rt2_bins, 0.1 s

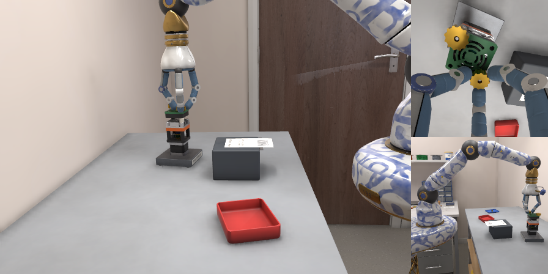R 528 -316 161, 0 1 -100, -75 66 1, 23, tips 0 -19 146, 18 10 147, -17 9 147. Base. Camera 699 593 322, -24 -94 -26, -97 26 -4

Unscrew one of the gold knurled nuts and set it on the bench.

0 128 128 128 128 128 102 207 128 127 128 129 129 128 127 129 128 128 128 128
